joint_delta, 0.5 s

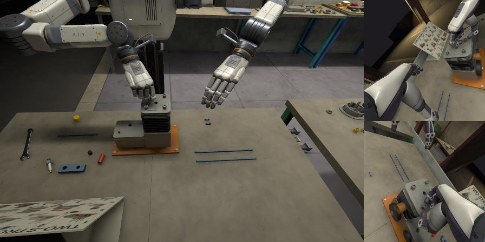R joints 76 29 -85 117 46 -74 60, 482 13 215, 0 0 -100, 85 52 0, 12, tips 15 28 107, 18 64 108, 7 45 64, -10 42 57, -22 41 52. L joints 103 70 -110 109 101 -35 -13, 547 252 272, 12 -12 -98, -69 70 -17, 96, tips 15 19 119, 21 -112 121, 4 -112 122, -12 -113 118, -28 -111 98. Torso joints 729. Base. Camera 993 80 626, -69 10 -72, 9 99 5

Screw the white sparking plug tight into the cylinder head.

R500499500500501500499498t502501499i499500500m499499509r500497509l501498506 L500500500500500500499500t500500500r500500500l500500500 B500500500
